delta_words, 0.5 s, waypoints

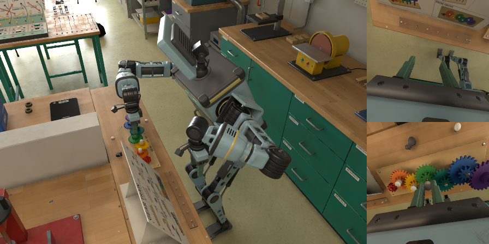R -258 1006 1229, 0 100 -1, -34 0 94, 17. L 44 935 892, 0 100 0, -36 0 93, 60. Base. Camera 1131, -1 62 79, 100 1 0

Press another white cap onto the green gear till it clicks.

R left 1 down 13 near 3 close 9 L right 0
